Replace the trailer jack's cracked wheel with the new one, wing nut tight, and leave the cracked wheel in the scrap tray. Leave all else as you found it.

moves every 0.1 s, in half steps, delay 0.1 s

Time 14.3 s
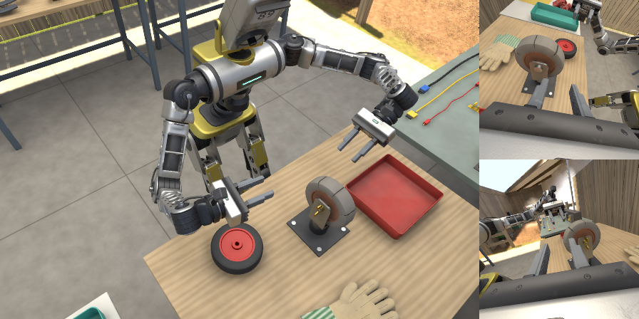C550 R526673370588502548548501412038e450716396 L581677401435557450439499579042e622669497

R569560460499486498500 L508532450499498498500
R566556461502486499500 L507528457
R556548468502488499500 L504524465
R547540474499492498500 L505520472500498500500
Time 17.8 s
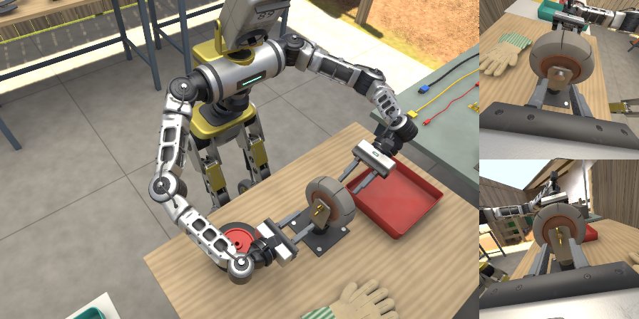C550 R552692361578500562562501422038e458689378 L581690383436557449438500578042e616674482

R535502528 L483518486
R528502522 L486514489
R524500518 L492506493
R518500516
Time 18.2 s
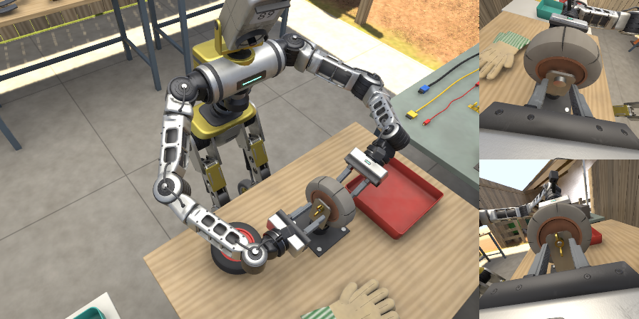C550 R560692367578500562562502422038e461690378 L576694380436557449438500578042e614676479

R510500508 L500500500
R503500501
hold
hold
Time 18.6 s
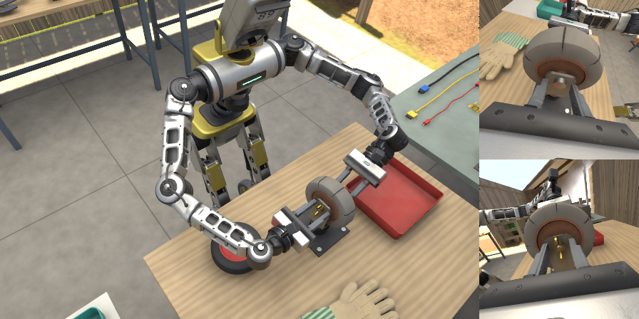C550 R562692369578500562562502422038e462691379 L576694379436557449438500578042e614676479

R500498500500500500462 L500500500500500500460
L500500500500500500460
R500500500 L500500500500500500475
hold
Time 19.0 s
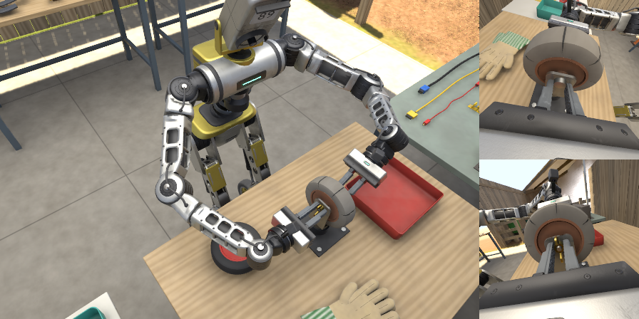C550 R562692369578500562562502422018e462691379 L576694379436557449438500578023e614676479

hold
R500500500493500494500
R500500500483500486500
R500500500463500471500
R500500500445500457500
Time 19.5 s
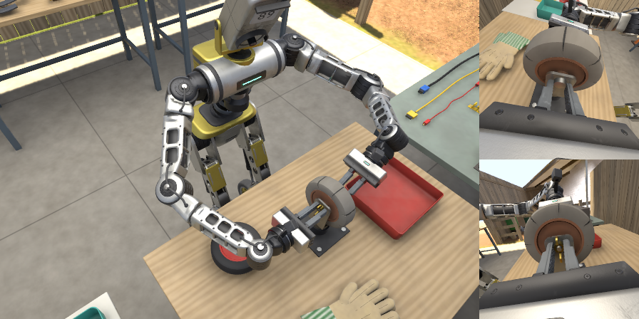C550 R562692369579500562562490422018e462691379 L576694379436557449438501578023e614676479

R500500500438498451500e504506505
R500500500438498451500
R500500500437500449500
R500500500437500449500
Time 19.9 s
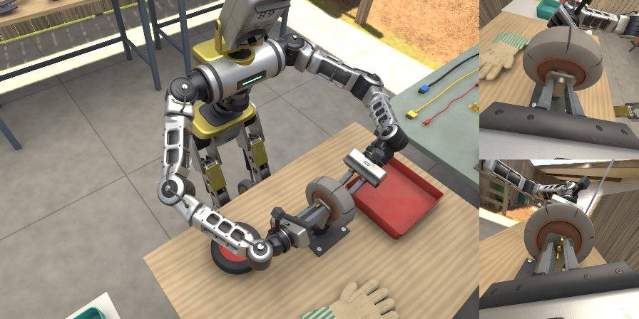C550 R562692369578500562548437440017e463693380 L576694380436557449438500578023e614676479

R500500500446500459500
R500500500459500468500
R500500500478500481500
hold
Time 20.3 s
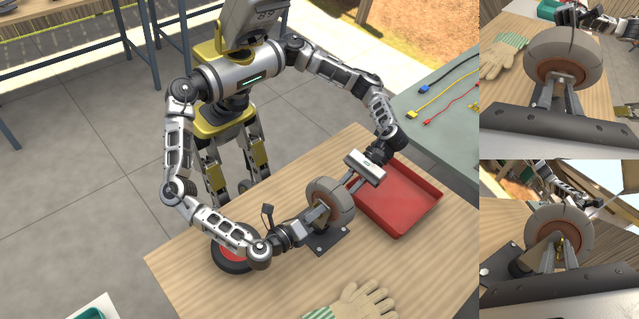C550 R562692369578500562525409468017e464696381 L576694380436557449438500578023e614676479

hold
R500500500500500500537
hold
hold
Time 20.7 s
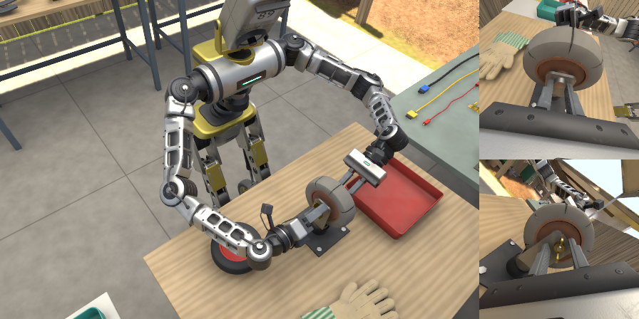C550 R562692369578500562525408469052e464696381 L576694380436557449438500578023e614676479

hold
R497502499
R488510497
R480516494
R487512495
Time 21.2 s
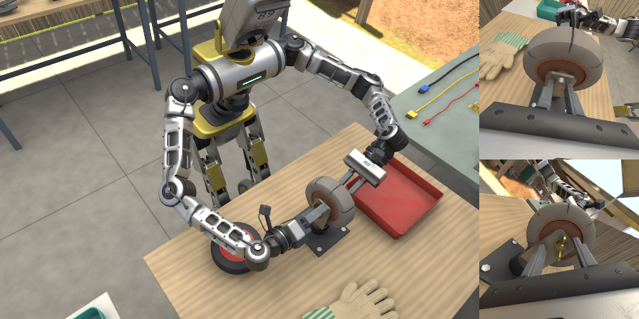C550 R560694368578500562525408469054e463696381 L576694380436557449438500578023e614676479

hold
hold
hold
R486488517531498525500
R472478535563498551500e442482493
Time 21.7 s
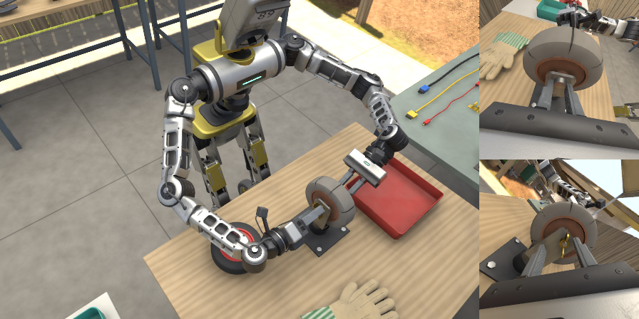C550 R559695368578500562525408469054e462697381 L576694380436557449438500578023e614676479

R463490543573500559500
R464508543573500559500
R478524528574500561500
R494532507570500558500
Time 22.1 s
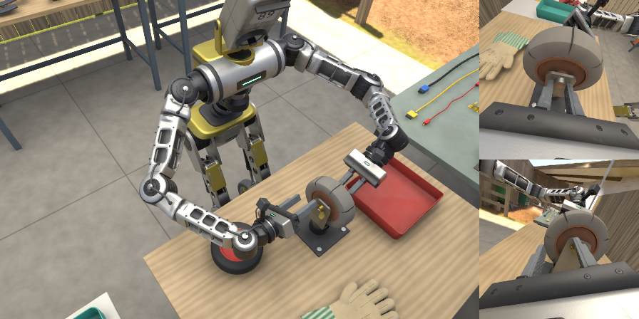C550 R553693376578500562555452431054e449694381 L576694380436557449438500579023e614676478

R516530482555500543500
R530522464537500527500
R532492459524500518500
R529466463516500517500
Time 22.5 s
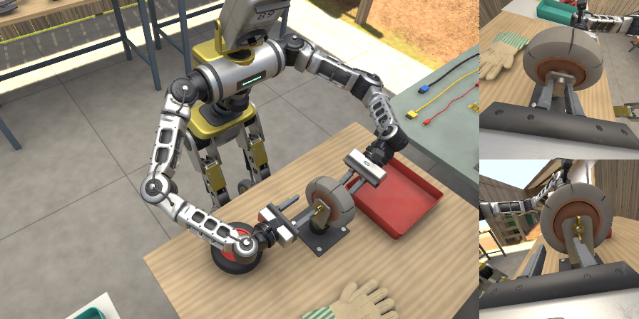C550 R555698374578500563563503422053e453693380 L576694380436557449438500578023e614676479

R518444476515502513500
R504438494514502511500
R485442516514500511500e468470493
R474460534514500511500e449478499
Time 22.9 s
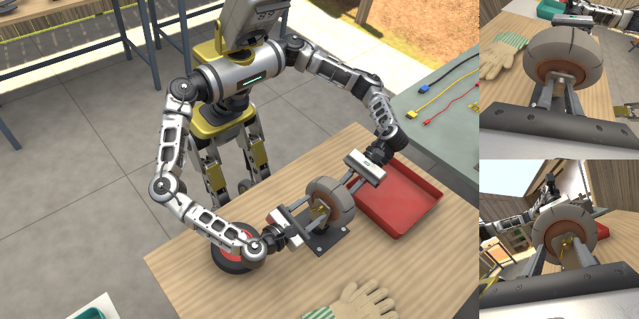C550 R558688369578501562561520423054e457688378 L576694380436557449438500578023e614676479

R467492539516500510500e448496506
R471522537516500510500
R481546522517500512500
R495552504515498513500
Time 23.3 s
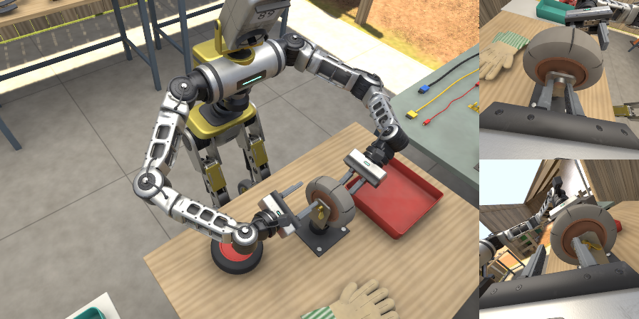C550 R552685376578500562558534426054e447686378 L576694380435557449438500579023e614676478

R511546482515498513500
R529530463515500513500
R535500456515500513500
R534474458515500513500
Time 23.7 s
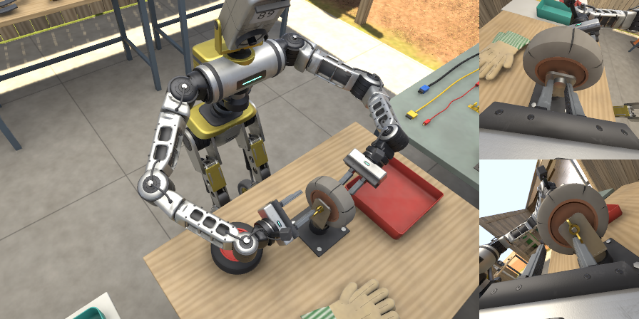C550 R554694373578500563555548432053e452689379 L576694380436557449438500578023e614676478

R524448471515502513500
R511438486515502513500
R490444511514502511500
R473462532516500510500
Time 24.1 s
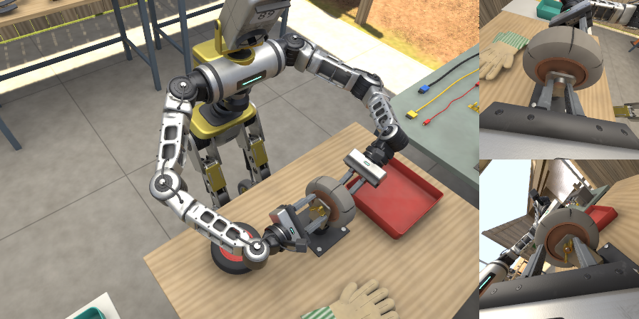C550 R559685367578501563549561438054e459684376 L576694380436557449438500578023e614676479

R467488539516500510500
R469516538517500512500e452500506
R479542525517498512500e470506507
R491552509517498512500
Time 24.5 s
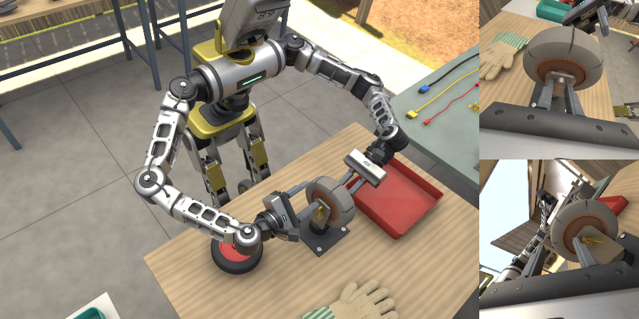C550 R553683375578500562542574447054e447682377 L576694380436557449438500578023e614676478

R512546483515500513500
R529532463515500513500
R537506455515500513500
R537482455515500513500
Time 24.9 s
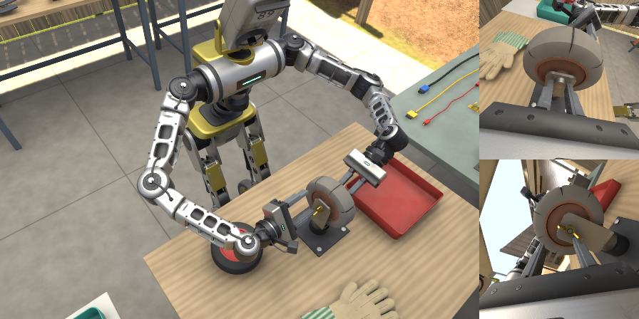C550 R555691372578500563536582455053e453684377 L576694380436557449438500578023e614676478

R528456465514500511500
R516440482514502511500
R494446507515502513500
R476462529515500513500
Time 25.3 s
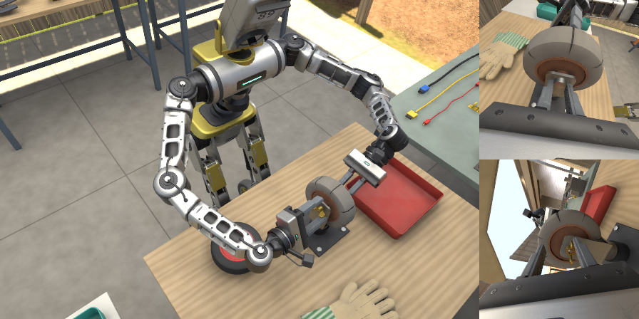C550 R561682365578501562526590466054e460679375 L576694380435557449438500578023e614676479

R467484539516500510500
R469510538516500510500
R478536528517498512500
R490554511517498512500
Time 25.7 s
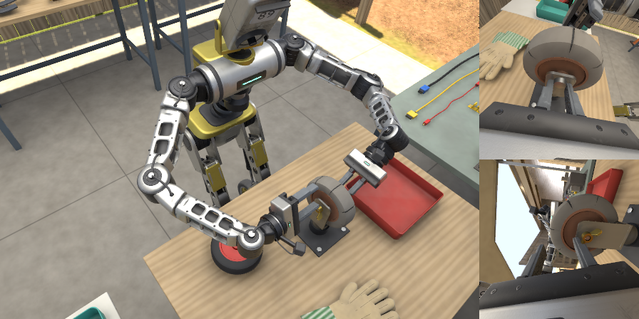C550 R555681372578500562518596477053e450679376 L576694380436557449438500578023e614676478

R509552487515500513500
R526540466515500513500
R530520460515500513500
R527502468515500513500
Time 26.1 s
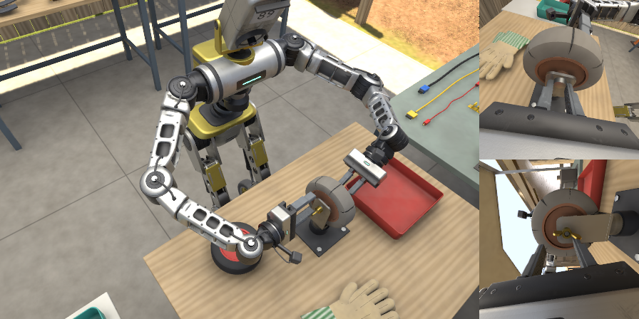C550 R557689369578500562510599488053e455682376 L576694380436557449438500578023e614676478

R520504491e523492498
R513516514
R506514517
R501504506
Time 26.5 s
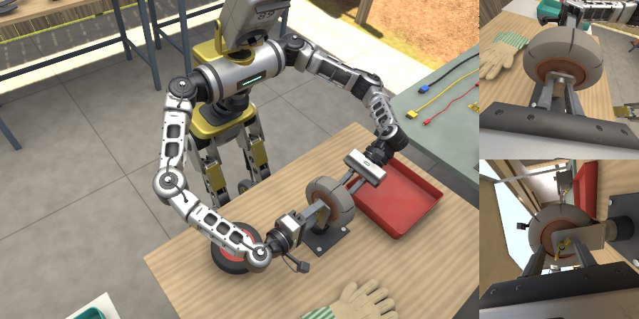C550 R561692367578500563504600494054e461682376 L576694380436557449438500578023e614676479

hold
R500500500501500502500
hold
hold
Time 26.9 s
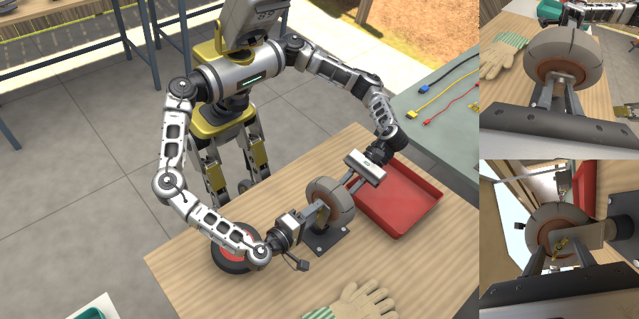C550 R561692368578501562504600495054e460682376 L576694380436557449438500578023e614676479

R500500500500500500460
R500500500498502496460
R499500498484502485464
R499500498466500474500
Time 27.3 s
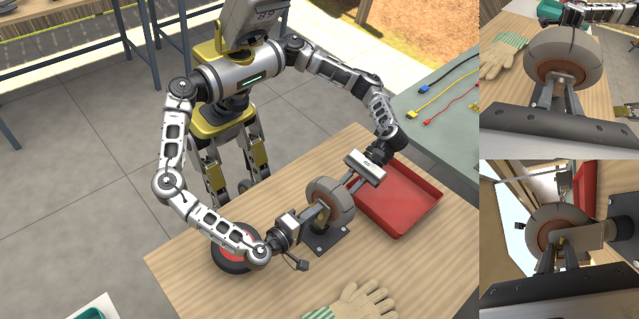C550 R561692368579500562506600493017e460682376 L576694380436557449438500578023e614676478

R499500498446500459500
R500500500433500445500
R500500500427500441500
R500500500424500440500
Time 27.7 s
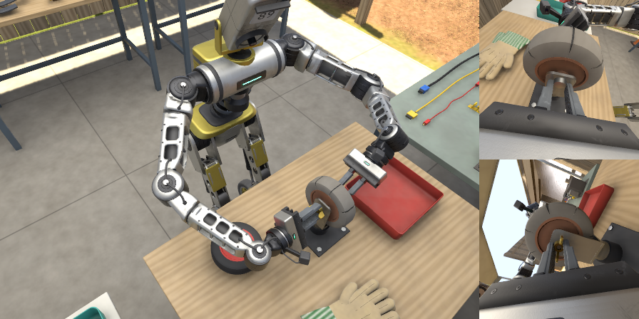C550 R561692368579500562542574447017e460686377 L576694380436557449438500578023e614676478

R500498500424500440500e503510503
R500498500424500440500
R500498500424500440500
R500498500424498440500
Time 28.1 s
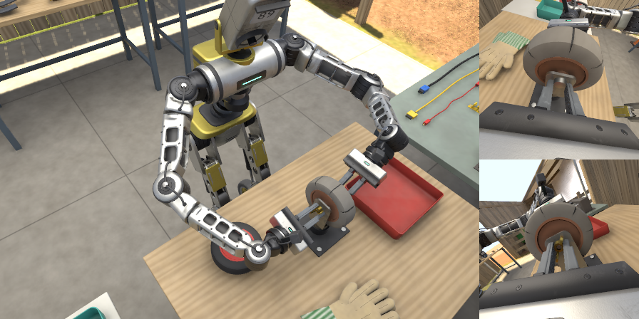C550 R561692368579500562560518422017e461688378 L576694380436557449438500578023e614676479

R500498500424498440500
R500500500424500440500
R498500501426500439500
R497500499428498443500e504510505
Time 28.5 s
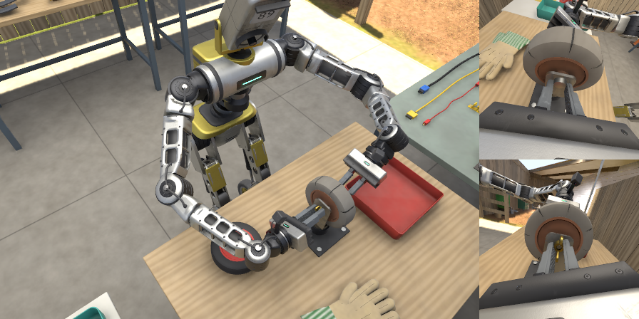C550 R561692368579500562552447433017e462692379 L576694380436557449438500578023e614676479

R499500498438498451500
R499500498452500462500
R497500497472500478500
R494500496
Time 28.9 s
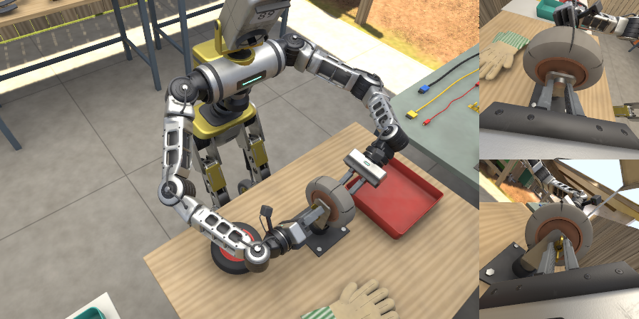C550 R560692367578500562527410465017e463695380 L576694380436557449438500578023e614676478

hold
hold
hold
R479500483501502502500
R458502471502504504500
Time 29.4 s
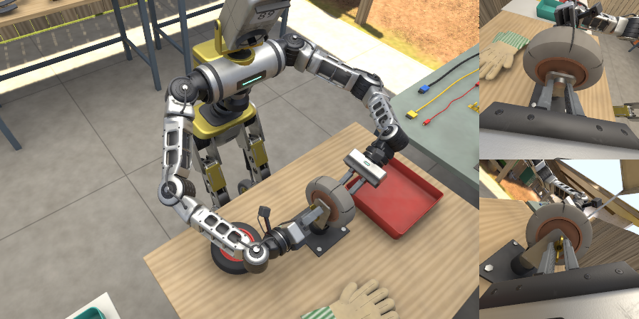C550 R560692367578500562527410466017e463695380 L576694380436557449438500578023e614676478

R448506473506514517500
R452512487510526531500
R460516503511532539500
R470520516513536543500
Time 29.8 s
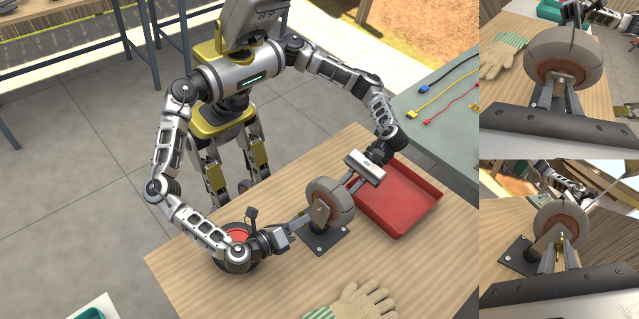C550 R550694362584508553534416459017e450693380 L576694380436557449438500578023e614676478

R473520519512538545500
R472518520512538545500
R470518520514538544500
R470520520514538546500
